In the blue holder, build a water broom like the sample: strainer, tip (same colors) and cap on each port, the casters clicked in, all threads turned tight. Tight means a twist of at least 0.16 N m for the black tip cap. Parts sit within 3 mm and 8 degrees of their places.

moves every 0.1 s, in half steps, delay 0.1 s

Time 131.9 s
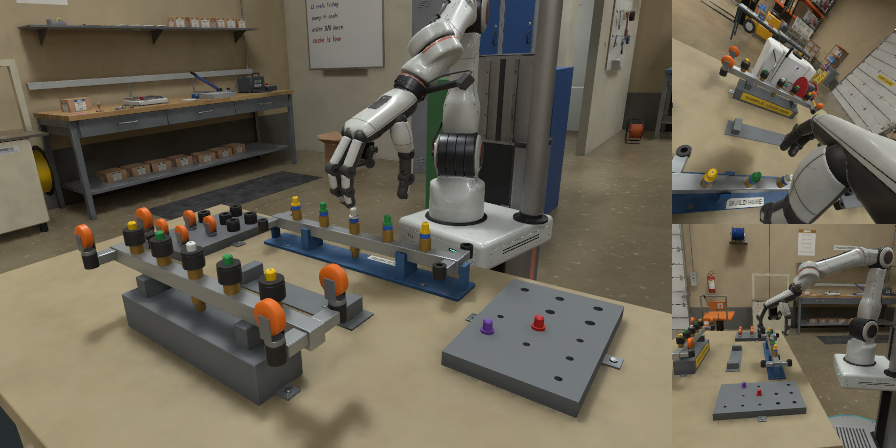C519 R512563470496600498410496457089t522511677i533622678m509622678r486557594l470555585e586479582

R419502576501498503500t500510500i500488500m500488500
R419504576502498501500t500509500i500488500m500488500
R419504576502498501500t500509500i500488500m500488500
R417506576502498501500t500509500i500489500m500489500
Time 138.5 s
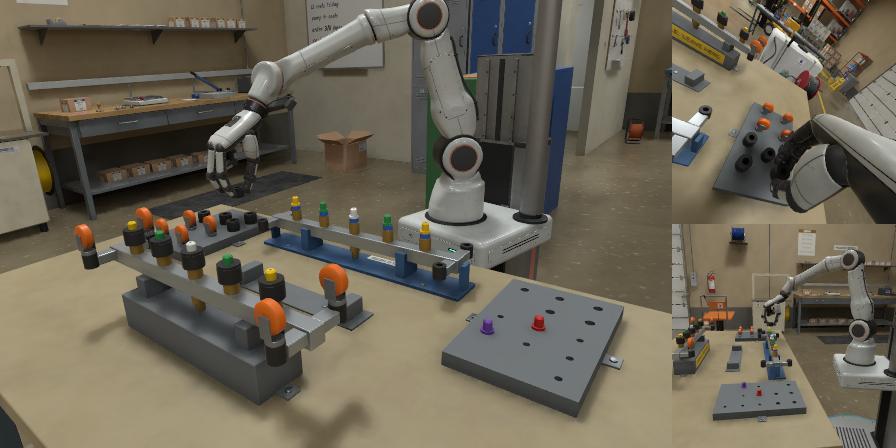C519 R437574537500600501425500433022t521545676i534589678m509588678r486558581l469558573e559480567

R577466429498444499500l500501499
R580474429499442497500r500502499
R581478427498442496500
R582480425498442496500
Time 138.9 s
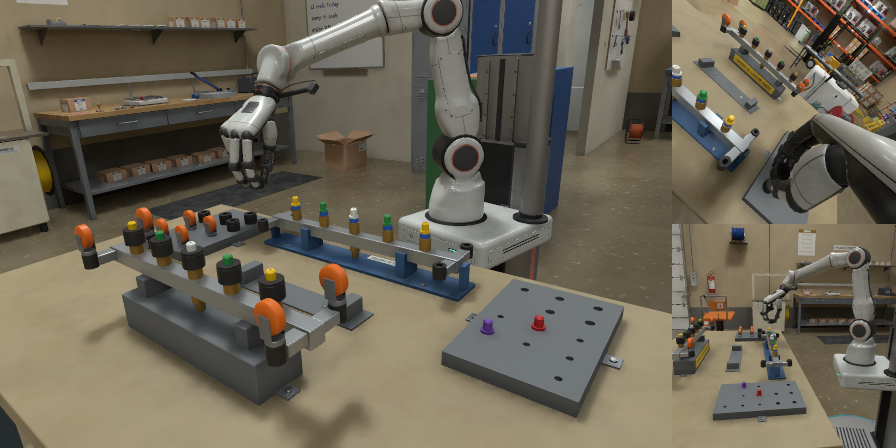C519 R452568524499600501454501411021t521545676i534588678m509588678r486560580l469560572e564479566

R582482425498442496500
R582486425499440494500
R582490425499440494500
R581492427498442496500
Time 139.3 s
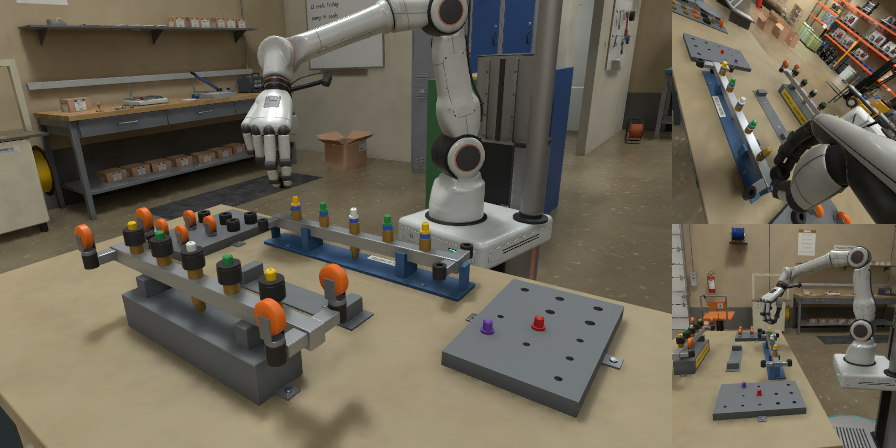C519 R470564508499600501497501400021t521545676i534588678m509588678r486561579l469560572e565479564

R582492425498442496500
R582492425499442494500
R582492425499440494500
R582496425498440496500
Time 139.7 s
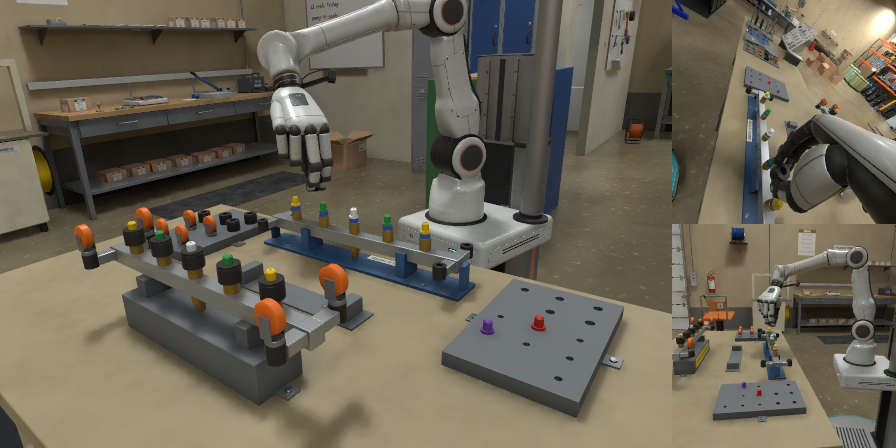C519 R490562490499600501545501411021t521545676i534588678m509588678r486561579l469560572e562479559

R582496425498442496500
R585498425501442496500
R584500426501442496500
R582502425498442496500
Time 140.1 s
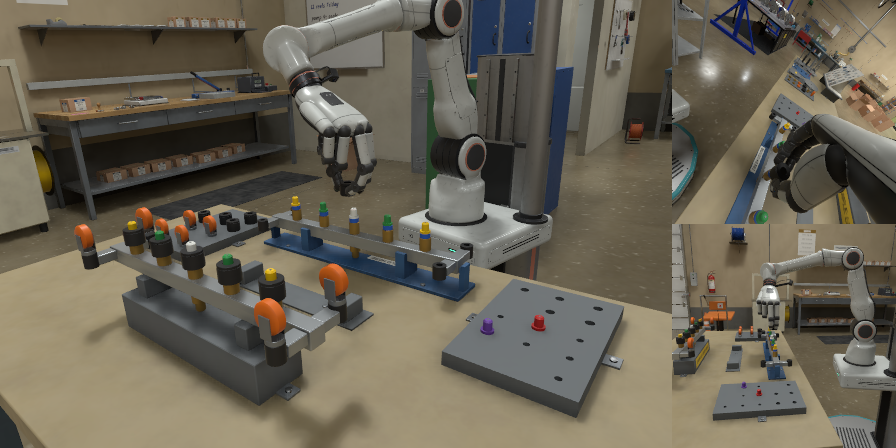C519 R508561474500600502579501439021t521545676i534588678m509588678r486561579l469560572e559481551

R582502425498442496500
R584504426499442497500
R584506426499442497500
R574510434499448497500
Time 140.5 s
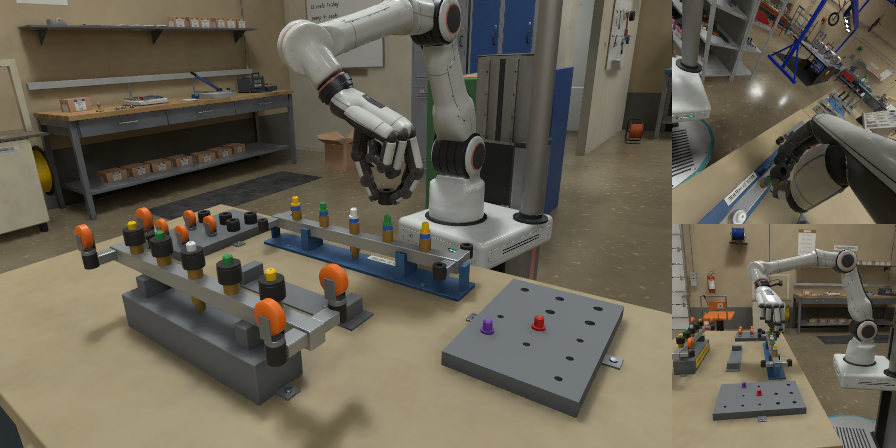C519 R525562457500600501598501479021t521545676i534588678m509588678r486561579l469560572e556486537

R559514448499458497500
R539514468499472497500
R518506488
hold
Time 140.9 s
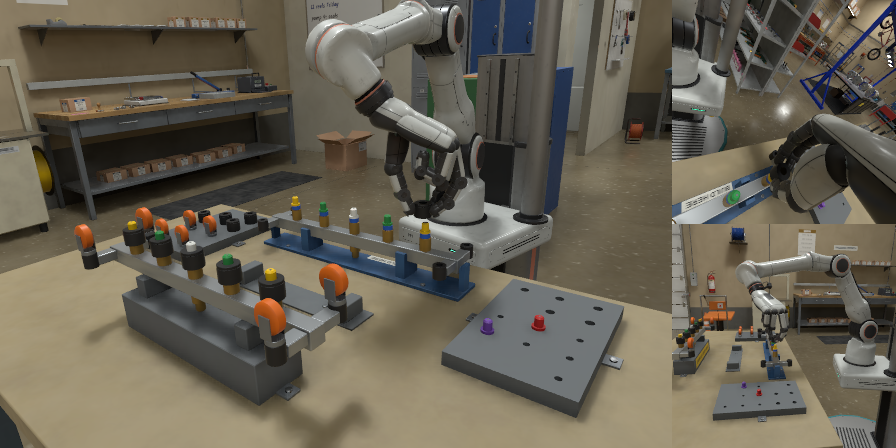C519 R537565447500600502600500507021t521545676i534588678m509588678r486561579l469560572e556490528

hold
hold
hold
hold
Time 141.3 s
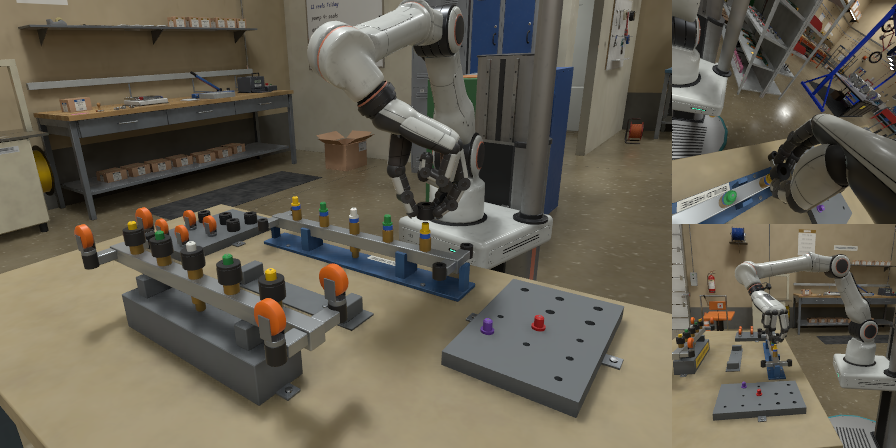C519 R537565447501600501600499506021t521545676i534588678m509588678r486561579l469560572e556490528

R499498504
R498498506t503524492m499487494
hold
hold
hold
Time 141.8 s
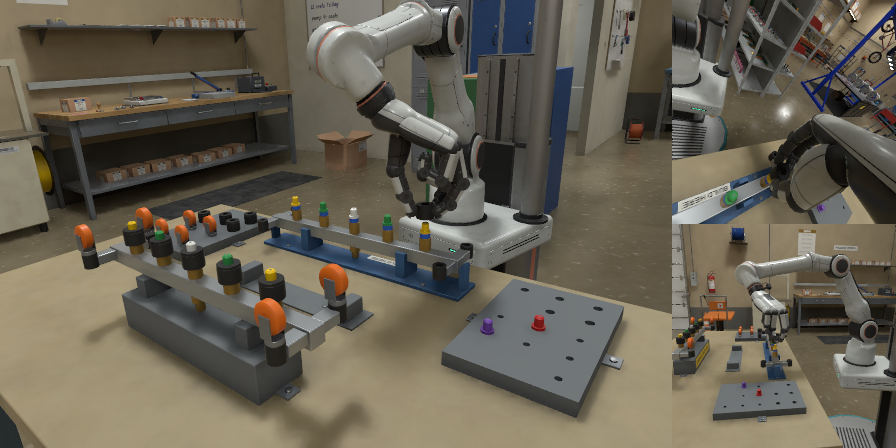C519 R536565448501600501600499506021t522545676i534588678m509588677r486561579l469560572e556490529

R500508500504500501500
R500520500
R502524501
R502522504502500501500
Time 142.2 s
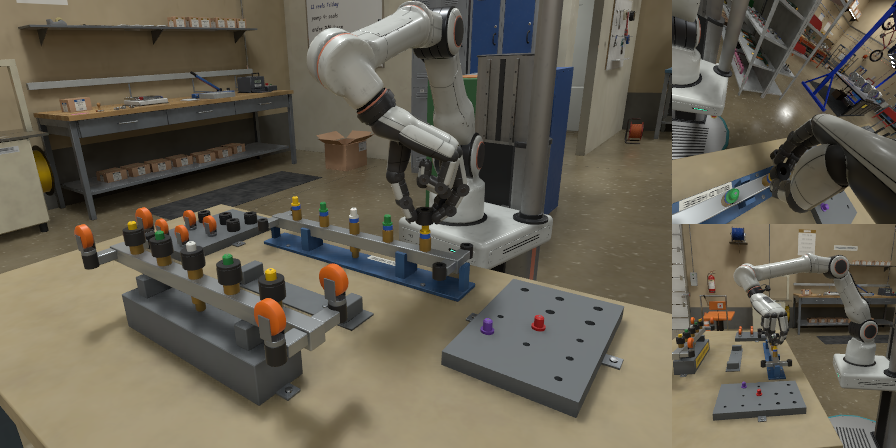C519 R537568447501600504600499506021t522545676i534588678m509588677r486561579l469560572e555491527

R501518503
R501516503
R501512503
R501510503
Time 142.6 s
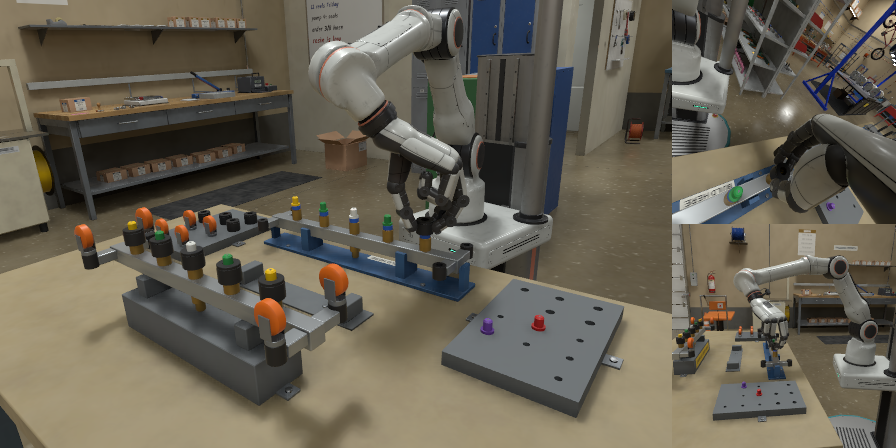C519 R537573447500600505600500506021t522545676i534588678m509588677r486561579l469560572e555492526

R501510503
R499508504
R499504504
hold
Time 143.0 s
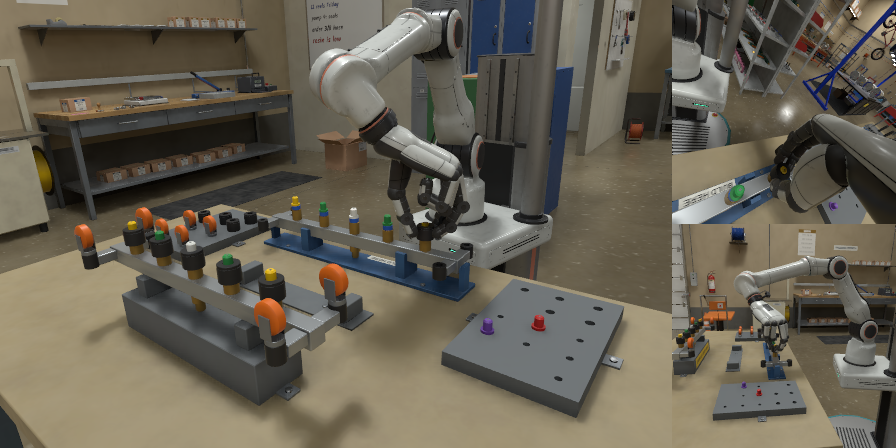C519 R537574447500600504600499506021t522546676i534588678m509588677r486561579l469560572e555492526

hold
R499500504500530500500t501519494i498490497m500490496
R499500504500560500500t501516496i498492498m500491497
R499500504497574501500t500514496i498493498m500492497
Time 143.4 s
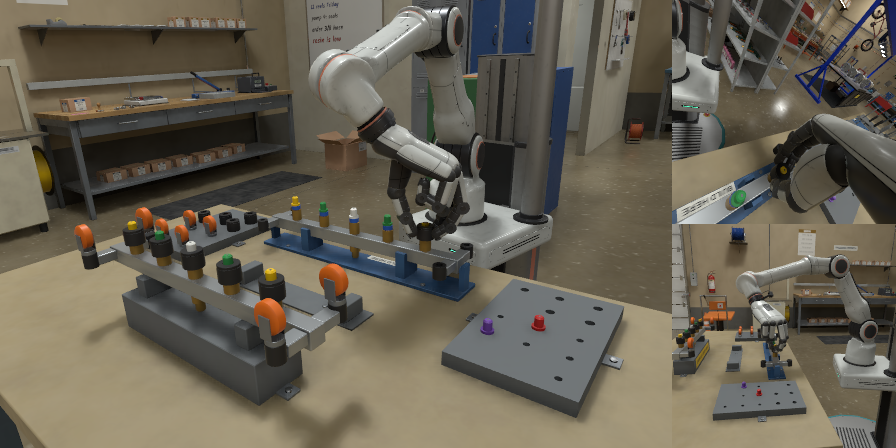C519 R537574447501600505600500491022t522545676i534588678m509588677r486561579l469560572e555490528

R498500506497580501500t501513496i499494498m500493497
R498500506497584501500t500512497i499494499
R501500506497584501500t501511498i499495499m500494498
R500500507496580502500t501512497i499494499m500493498
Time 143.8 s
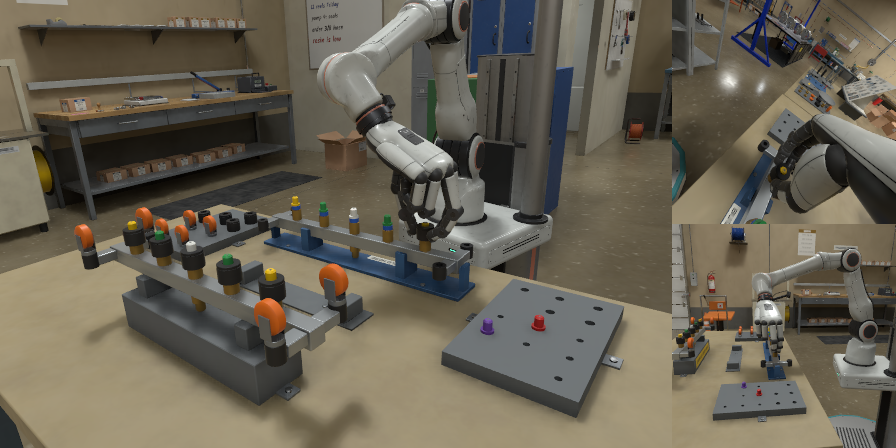C519 R537575448503600504577501436022t521545676i534589678m509588677r486561579l469560572e561483542

R500500507496574502500
R501500506496570502500t501510498i499495499m499494498
R501500506497566501500t501508498i499496499
R501500506499558502500t501507498m500495498
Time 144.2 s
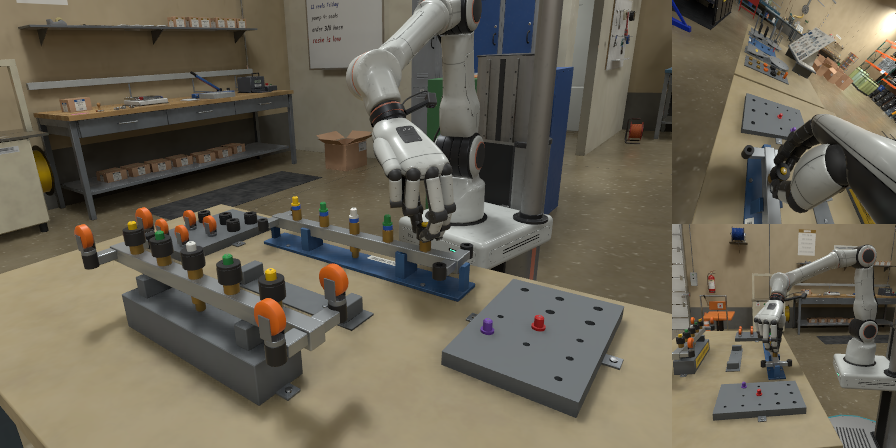C519 R537574448504600502532500405023t521545677i534589678m509588678r486561579l469560572e572478557

R502500504498552503500t501506499i499497499m500496499
R502500504498546503500t501505499r500500501l501499501
R501500506499542502500r500500502l501499502
R499502504499538502500
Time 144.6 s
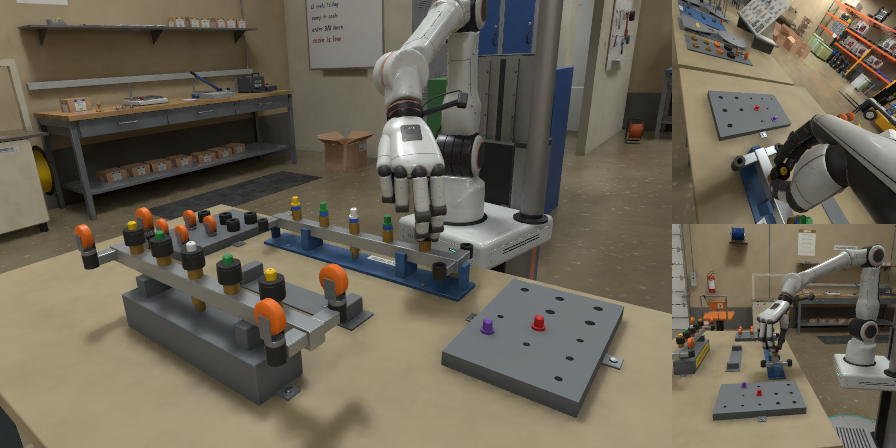C519 R537574448503600500495500400023t521544677i533589678m509589678r486561580l469559573e579477567

R501502503501534503500
R501502503501532503500
R501502503500530500500r500499501l501500501
R502502504500528500500
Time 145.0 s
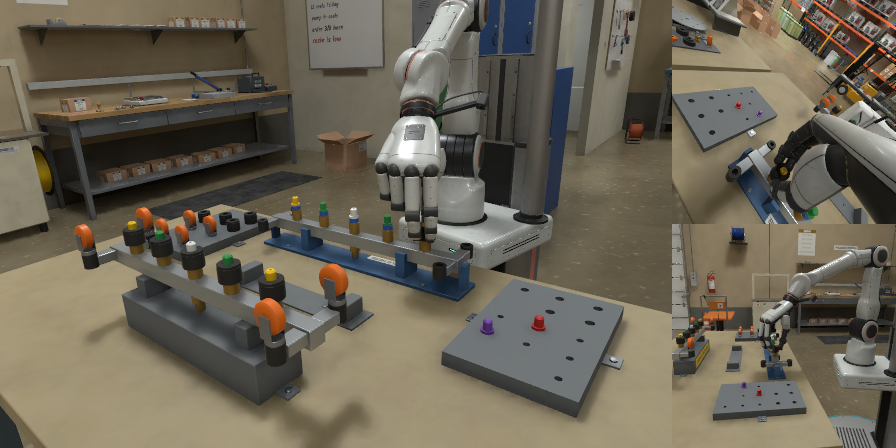C519 R537574448502600499469500405023t522544677i533589678m509588678r486561582l469559574e581478571

R502502504502528501500
R501502503502530501500
R501502503500530500500
R501502503500532500500
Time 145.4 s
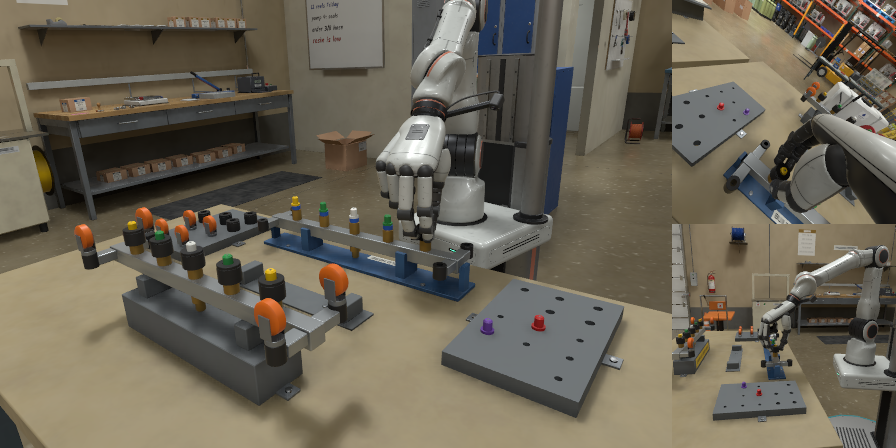C519 R538574448502600498447499415023t521544677i533589678m509588678r486560583l470559575e581478573

R501502503502536501500
R501502503502542501500
R501502503502550501500
R502502501502562501500
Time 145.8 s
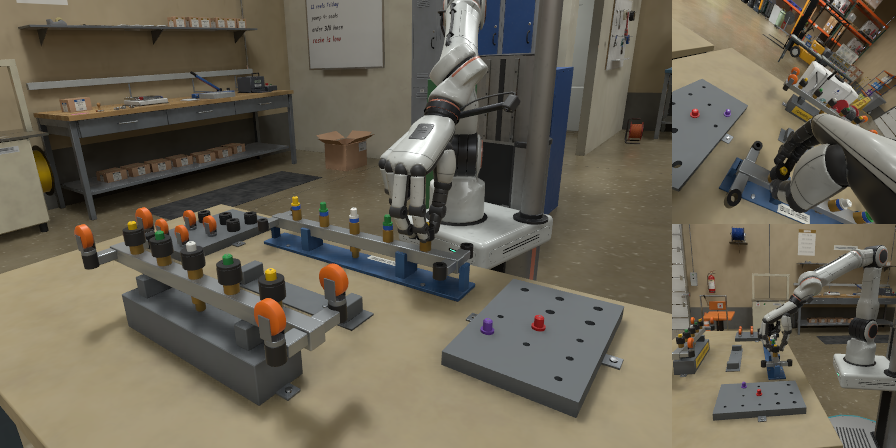C519 R538574448501600497426499433023t522544677i533589678m509588678r486560583l470559575e580478572

R502502501502572501500
R502502501502580501500
R500502500502588501500
R501502498503590499500
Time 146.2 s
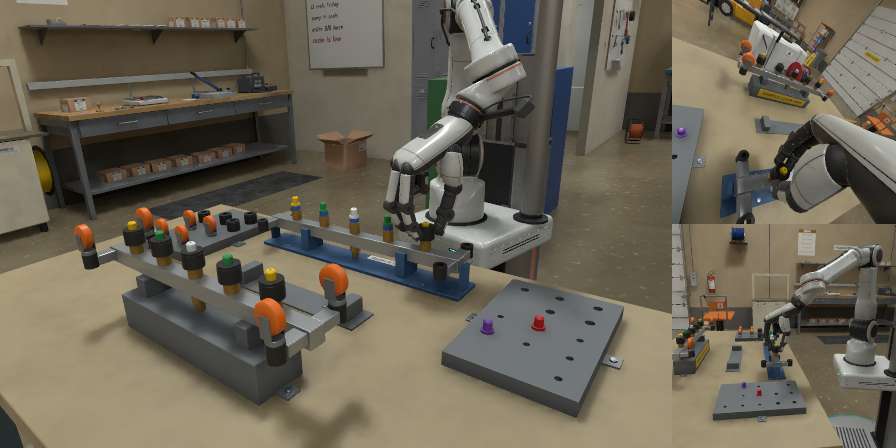C519 R538574447499600496401498483024t522544677i533589678m509588678r486560583l470559575e579478562

R501502498503592499500
R501502498503596499500
R501502498504598498500
R498502499502600497500
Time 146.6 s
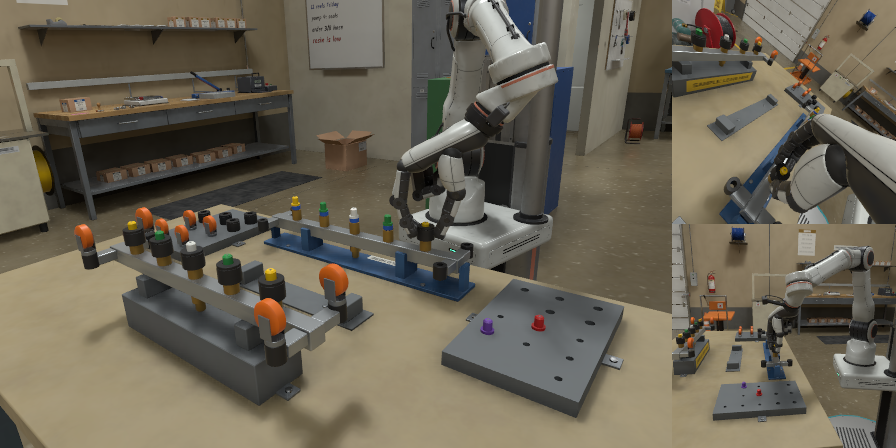C519 R538574447496600497414498552024t521544677i533589678m509588678r486560583l470559575e578482539

R498502499501604498500t500505498i500498499
R498502499501604498500l500499501
R498502499502604497500
R498502499501606496500t501509498i499496499m500495498
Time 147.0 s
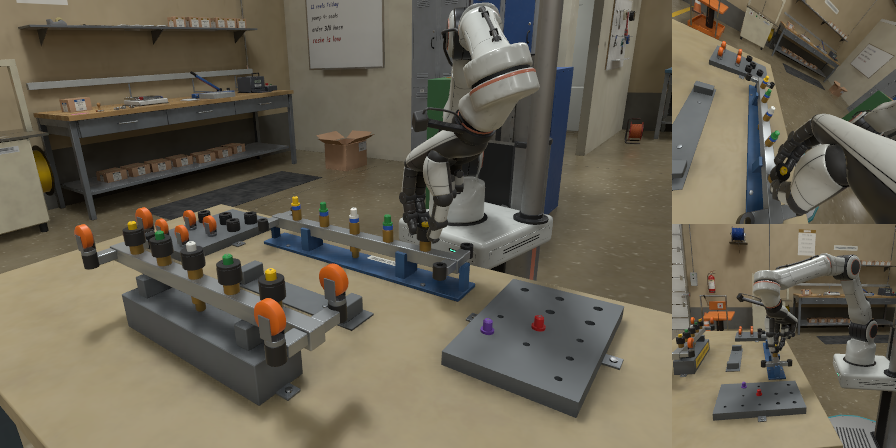C519 R537574447494600500475499597024t521544676i534589678m509588678r486560583l469558575e572492519

R497502501499604497500t502514497i499493499m500493497l501501499
R497500501499596497500t502518496i499491498m500491496r499501498
R497500501498588496500l500501498
R496500502498578496500t502514496i499493498m500492497r500501498l500501498
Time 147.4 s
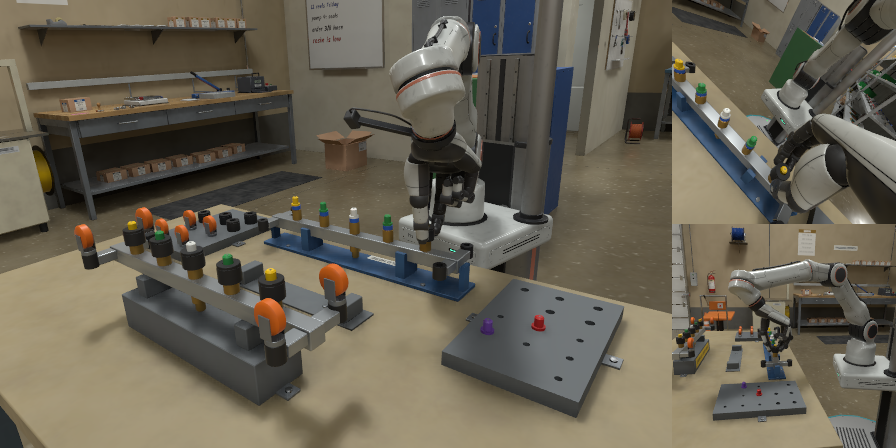C519 R537575447496600504549499587022t521545676i534588678m509588678r486560582l469559574e561500511

R498500503497568498500t501511497i498494498m500493498r500501498
R498500503498564499500t501508498i499496499m500494498
R498500503497558498500t501507498i499497499m500495498
R499500502497534498500
